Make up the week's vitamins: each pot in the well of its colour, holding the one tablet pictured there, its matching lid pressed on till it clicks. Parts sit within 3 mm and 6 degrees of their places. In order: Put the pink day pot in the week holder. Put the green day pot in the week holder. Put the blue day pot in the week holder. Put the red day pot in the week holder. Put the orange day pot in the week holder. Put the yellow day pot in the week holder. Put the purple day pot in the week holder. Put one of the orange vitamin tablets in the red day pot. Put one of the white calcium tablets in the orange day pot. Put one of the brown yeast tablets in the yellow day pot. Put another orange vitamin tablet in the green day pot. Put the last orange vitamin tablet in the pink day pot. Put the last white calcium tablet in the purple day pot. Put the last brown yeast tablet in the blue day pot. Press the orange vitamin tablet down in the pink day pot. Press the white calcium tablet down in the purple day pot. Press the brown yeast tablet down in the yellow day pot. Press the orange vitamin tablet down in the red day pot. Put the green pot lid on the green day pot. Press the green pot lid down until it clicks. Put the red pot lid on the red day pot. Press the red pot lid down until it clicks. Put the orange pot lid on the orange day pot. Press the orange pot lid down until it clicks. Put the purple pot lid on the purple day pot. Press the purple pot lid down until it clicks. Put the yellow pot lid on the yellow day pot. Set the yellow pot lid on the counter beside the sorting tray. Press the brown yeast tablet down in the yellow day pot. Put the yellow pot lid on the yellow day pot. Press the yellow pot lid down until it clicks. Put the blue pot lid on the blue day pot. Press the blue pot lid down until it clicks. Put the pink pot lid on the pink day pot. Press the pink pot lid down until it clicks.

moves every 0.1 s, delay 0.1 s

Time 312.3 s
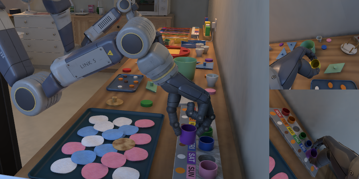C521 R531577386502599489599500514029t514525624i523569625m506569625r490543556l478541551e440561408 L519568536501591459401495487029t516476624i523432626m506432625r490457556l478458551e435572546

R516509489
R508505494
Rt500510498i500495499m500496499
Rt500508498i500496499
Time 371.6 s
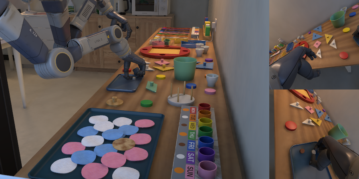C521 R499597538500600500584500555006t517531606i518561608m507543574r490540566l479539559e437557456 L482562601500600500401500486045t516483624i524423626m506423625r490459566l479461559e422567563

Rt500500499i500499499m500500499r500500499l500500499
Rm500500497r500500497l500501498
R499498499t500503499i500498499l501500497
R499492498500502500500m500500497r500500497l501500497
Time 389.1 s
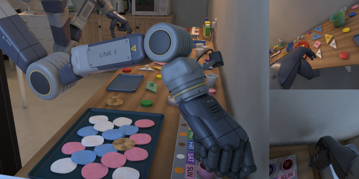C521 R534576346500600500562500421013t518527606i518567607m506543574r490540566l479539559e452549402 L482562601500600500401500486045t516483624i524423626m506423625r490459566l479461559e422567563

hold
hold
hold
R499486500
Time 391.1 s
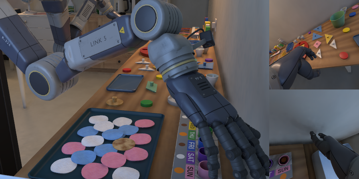C521 R529567346500600500562500421032t564598577i525641600m504649607r482636605l458607598e452549402 L482562601500600500401500486045t516483624i524423626m506423625r490459566l479461559e422567563

R499500500t497486510i491461525m499456520r501479513l502498502
Rt488471515i491430526m500413501r504430511l507462514
Rt477459509i495423512m502410464r506408475l515427496
Rt469458496i500450501m502446454r506432450l516432467
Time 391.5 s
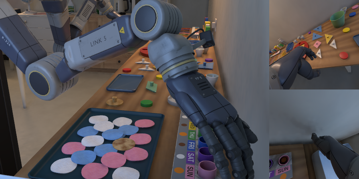C521 R529567346500600500562500421000t554588585i517602625m504598625r484608619l461606599e452549402 L482562601500600500401500486045t516483624i524423626m506423625r490459566l479461559e422567563

Rt476471493i501480497r502475455l504464458
Rt487485496r501497481l505493475
Rt493495498i500496499m500499494r500500494l503500492
R499499501t498498499m500500495l501500497
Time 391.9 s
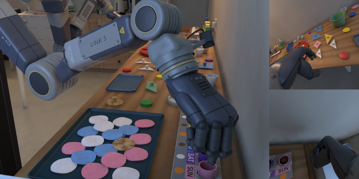C521 R529567346500600500562500421000t524546582i517552626m506544580r490540568l476539563e452550402 L482562601500600500401500486045t516483624i524423626m506423625r490459566l479461559e422567563

R501499507497500498500t498499499i500497499l501500498
R503501515494500495500t499499499
R505509524493500494500
R507518531492500493500
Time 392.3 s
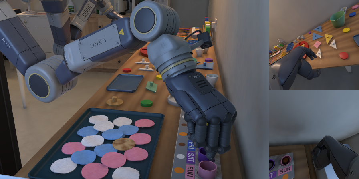C521 R530567350504600495562494421000t521545581i517548625m506544575r490540566l478539560e450552405 L482562601500600500401500486045t516483624i524423626m506423625r490459566l479461559e422567563

R508524533491500492500
R507527532491500493500
R505526524493500494500
R503523514495500495500
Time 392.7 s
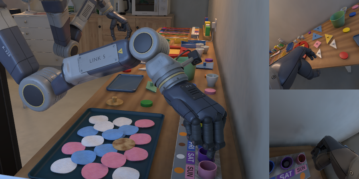C521 R534577363514597482560477423000t521544580i517548625m506544575r490540566l478539560e441562414 L482562601500600500401500486045t516483624i524423626m506423625r490459566l479461559e422567563

R501523505497500498500
R501523501
R500518499
R499511499
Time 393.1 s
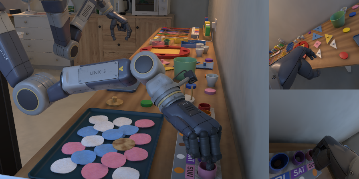C521 R536587367518596477559471425000t521544580i517548625m506544575r490540566l478539560e436566416 L482562601500600500401500486045t516483624i524423626m506423625r490459566l479461559e422567563

R498505499
R497503500i500499500
R497503500
R497502500
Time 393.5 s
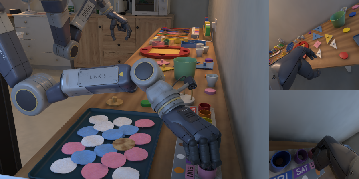C521 R536590367518595477559470425000t521544580i517549625m506544575r490540566l478539560e435566416 L482562601500600500401500486045t516483624i524423626m506423625r490459566l479461559e422567563

hold
R498501500
R498496499i500501500
R498490499
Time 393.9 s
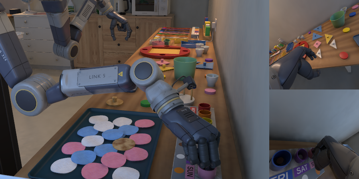C521 R535590367518596477559470425000t521544580i517547624m506544575r490540566l478539560e435566417 L482562601500600500401500486045t516483624i524423626m506423625r490459566l479461559e422567563

R499483499
R498481500i500502501
R499488500i500502501
hold
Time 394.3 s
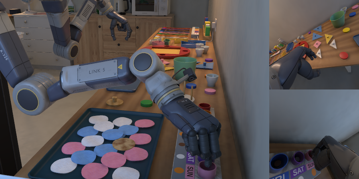C521 R535584367518596477559471425000t521544580i518546624m506544575r490540566l478539560e436566416 L482562601500600500401500486045t516483624i524423626m506423625r490459566l479461559e422567563

R499499499
hold
R499498500
R499493504
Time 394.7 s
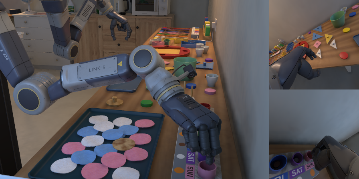C521 R535583367518596477559471425000t521544580i518547624m506544575r490540566l478539560e437565416 L482562601500600500401500486045t516483624i524423626m506423625r490459566l479461559e422567563

R501487510
R503491520
R504500527
R503508524
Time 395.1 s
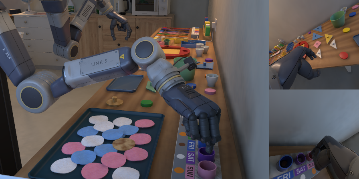C521 R536579374518596477559471425000t521544580i518547624m506544575r490540566l478539560e438565418 L482562601500600500401500486045t516483624i524423626m506423625r490459566l479461559e422567563

R501512516
R500518506
R499521500
R499517498
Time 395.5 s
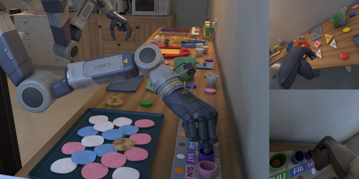C521 R537586380518596477559471425000t521544580i518547624m506544575r490540566l478539560e437566420 L482562601500600500401500486045t516483624i524423626m506423625r490459566l479461559e422567563

R499511499
R499505500500500499500
R499503501
Ri499500500
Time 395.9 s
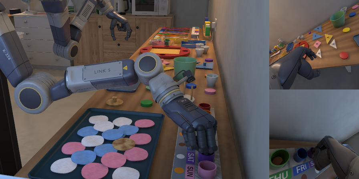C521 R537590380519595477559470425000t521544580i518548625m506544575r490540566l478539560e435566420 L482562601500600500401500486045t516483624i524423626m506423625r490459566l479461559e422567563

R500502501
hold
R499501500
R498496500
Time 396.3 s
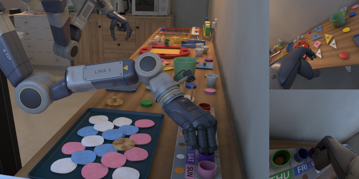C521 R538590380519595477559470425000t521544580i517548625m506544575r490540566l478539560e436566420 L482562601500600500401500486045t516483624i524423626m506423625r490459566l479461559e422567563

R498490500
R499483499
R499480500
R500481504
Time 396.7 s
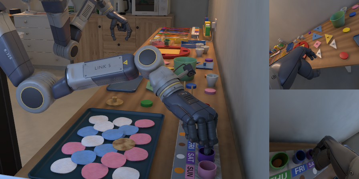C521 R538585380518595477559470425000t521544580i517548625m506544575r490540566l478539560e436566420 L482562601500600500401500486045t516483624i524423626m506423625r490459566l479461559e422567563

R502483509
R504491519
R506500527
R505507523
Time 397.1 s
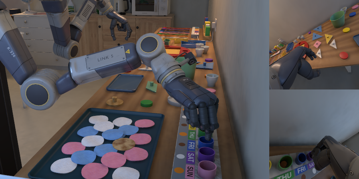C521 R539580387518596477559470425000t521544580i517548625m506544575r490540566l478539560e439564421 L482562601500600500401500486045t516483624i524423626m506423625r490459566l479461559e422567563

R503512515
R501518506
R500521500
R500517499
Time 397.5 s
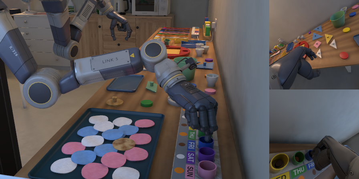C521 R541586393518596477559470425000t521544580i517548625m506544575r490540566l478539560e439564424 L482562601500600500401500486045t516483624i524423626m506423625r490459566l479461559e422567563

R499511499
R499505500
R498502500
hold
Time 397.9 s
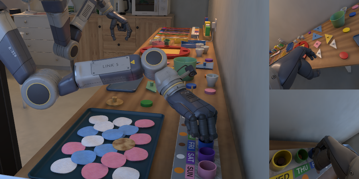C521 R541590393519595477559470425000t521544580i517548625m506544575r490540566l478539560e438565423 L482562601500600500401500486045t516483624i524423626m506423625r490459566l479461559e422567563

R497502499
R497501499
R498500499
R498495499
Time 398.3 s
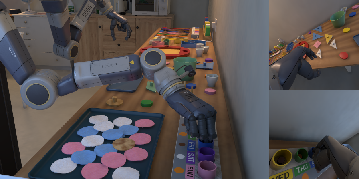C521 R541590393519595477559470425000t521544580i517548625m506544575r490540566l478539560e438565423 L482562601500600500401500486045t516483624i524423626m506423625r490459566l479461559e422567563

R498489499
R499483500
R499480501
R500479505
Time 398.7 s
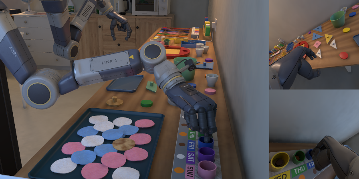C521 R541585393518596477559470425000t521544580i517548625m506544575r490540566l478539560e438565424 L482562601500600500401500486045t516483624i524423626m506423625r490459566l479461559e422567563

R502481511
R505487524
R507495536
R508501541
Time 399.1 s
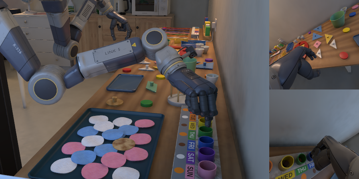C521 R543578401518596477559470425000t521544580i517548625m506544575r490540566l478539560e442563426 L482562601500600500401500486045t516483624i524423626m506423625r490459566l479461559e422567563

R507506539
R505510529
R503513518
R501518507
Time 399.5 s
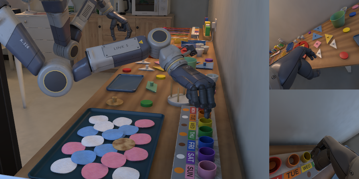C521 R546582416518595477559470425000t521544580i517548625m506544575r490540566l478539560e445560431 L482562601500600500401500486045t516483624i524423626m506423625r490459566l479461559e422567563

R500521501
R499518498
R499511499
R499505500
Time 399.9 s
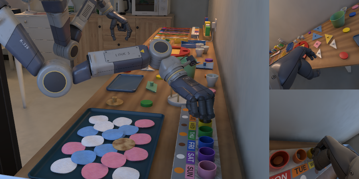C521 R546590417518596477559470425000t521544580i517548625m506544575r490540566l478539560e444560432 L482562601500600500401500486045t516483624i524423626m506423625r490459566l479461559e422567563

hold
R499501501
R499501501i500499500
hold
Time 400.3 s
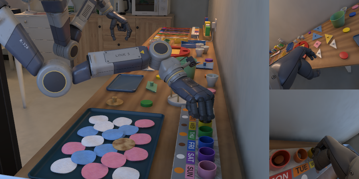C521 R546590418519595477559470425000t521544580i517548625m506544575r490540566l478539560e444560432 L482562601500600500401500486045t516483624i524423626m506423625r490459566l479461559e422567563

R498500500
R498495499
R498489499
R499483499
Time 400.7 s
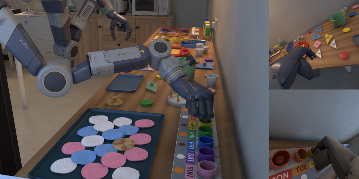C521 R546589418518596477559470425000t521544580i517548625m506544575r490540566l478539560e444560432 L482562601500600500401500486045t516483624i524423626m506423625r490459566l479461559e422567563

R499481500
R498488500
hold
hold
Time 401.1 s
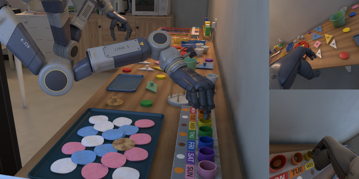C521 R546583418518596477559470425000t521544580i517548625m506544575r490540566l478539560e445559432 L482562601500600500401500486045t516483624i524423626m506423625r490459566l479461559e422567563

hold
hold
R500491504
R502485510
R504490521
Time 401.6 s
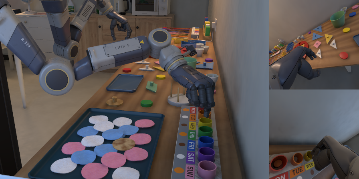C521 R546582419518596477559470425000t521544580i517548625m506544575r490540566l478539560e446559432 L482562601500600500401500486045t516483624i524423626m506423625r490459566l479461559e422567563

R506500529
R505507525
R503512516
R502517506
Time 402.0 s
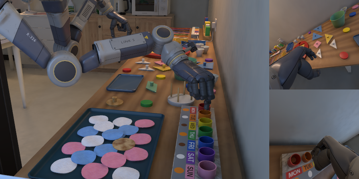C521 R549582430518596477559470425000t521544580i517548625m506544575r490540566l478539560e449555437 L482562601500600500401500486045t516483624i524423626m506423625r490459566l479461559e422567563

R501521501
R500517499
R499511499
R498505499
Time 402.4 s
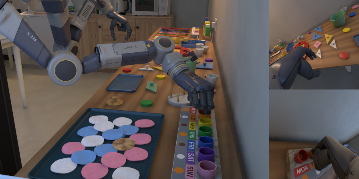C521 R550589431518596477559470425000t521544580i517548625m506544575r490540566l478539560e449555438 L482562601500600500401500486045t516483624i524423626m506423625r490459566l479461559e422567563

hold
R496502499
R496502499
hold
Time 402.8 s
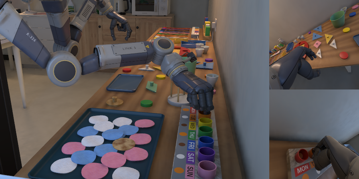C521 R549590431519595477559470425000t521544580i517548625m506544575r490540566l478539560e449555437 L482562601500600500401500486045t516483624i524423626m506423625r490459566l479461559e422567563

R497501499
R497496499
R498490499i500499500
R499483500
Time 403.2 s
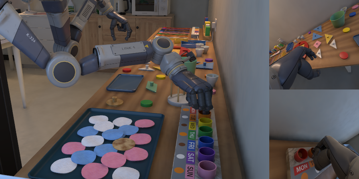C521 R549589431518596477559470425000t521544580i517548625m506544575r490540566l478539560e448556437 L482562601500600500401500486045t516483624i524423626m506423625r490459566l479461559e422567563

R499479500
R499480503
R501483509
R504492519
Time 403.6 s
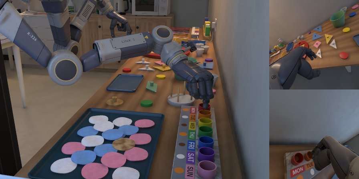C521 R549581433518596477559470425000t521544580i517547624m506544575r490540566l478539560e450554438 L482562601500600500401500486045t516483624i524423626m506423625r490459566l479461559e422567563

R507500526
R505507523
R503511515
R502517506
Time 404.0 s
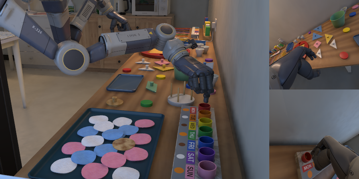C521 R552582442518596477559470425000t521544580i517547624m506544575r490540566l478539560e453549443 L482562601500600500401500486045t516483624i524423626m506423625r490459566l479461559e422567563

R501520500
R500518499
R499511499
R498504500
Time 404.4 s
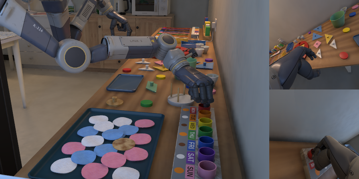C521 R553589443518596477559470425000t521544580i517547624m506544575r490540566l478539560e454547444 L482562601500600500401500486045t516483624i524423626m506423625r490459566l479461559e422567563

R496502500
R496502500i500501500
R496502500
Ri500502501
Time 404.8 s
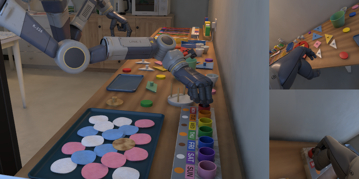C521 R552590444519595477559470425000t521544580i517547624m506544575r490540566l478539560e454548444 L482562601500600500401500486045t516483624i524423626m506423625r490459566l479461559e422567563

R497500500
R497495499i499503501
R498490499
R499484499i500501500
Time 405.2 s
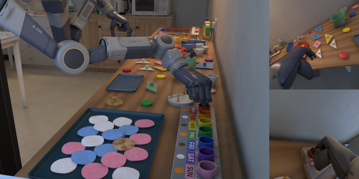C521 R552589444518596477559470425000t521544580i517548625m506544575r490540566l478539560e453549444 L482562601500600500401500486045t516483624i524423626m506423625r490459566l479461559e422567563

R498479499i500499500
R498478494502500501500
R498480486503500503500
R497484473505500505500
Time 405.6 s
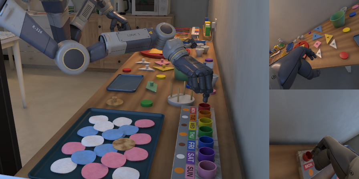C521 R551580442517596479559473424000t521544580i517547624m506544575r490540566l478539560e453548443 L482562601500600500401500486045t516483624i524423626m506423625r490459566l479461559e422567563

R496488461507500506500
R496492455508500505500
R495495454507500505500
R495497456507500506500
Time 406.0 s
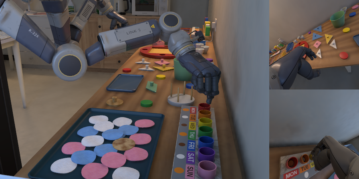C521 R550576426509599489561486422000t521544580i517548624m506544575r490540566l478539560e454550437 L482562601500600500401500486045t516483624i524423626m506423625r490459566l479461559e422567563

R496499460507500505500
R497502469505500504500
R497504479504500504500
R498502489
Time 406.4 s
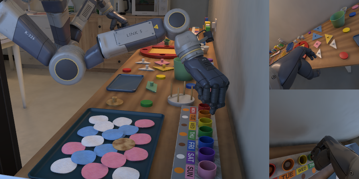C521 R548576411502600497562497421000t521544580i517548624m506544575r490540566l478539560e455550430 L482562601500600500401500486045t516483624i524423626m506423625r490459566l479461559e422567563

R499500496
hold
hold
R497496491
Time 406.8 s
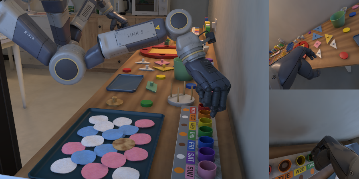C521 R548577409500600499562499421000t521544580i517548624m506544575r490540566l478539560e456550429 L482562601500600500401500486045t516483624i524423626m506423625r490459566l479461559e422567563

R495493480
R492493467
R490494457
R489496452
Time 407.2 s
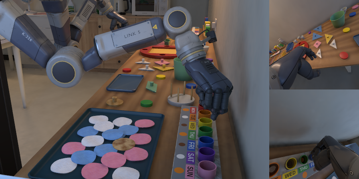C521 R545574398500600499562499421000t521544580i517548624m506544575r490540566l478539560e455550426 L482562601500600500401500486045t516483624i524423626m506423625r490459566l479461559e422567563

R489498450501500500500
R488500449
R488500449
R489501450
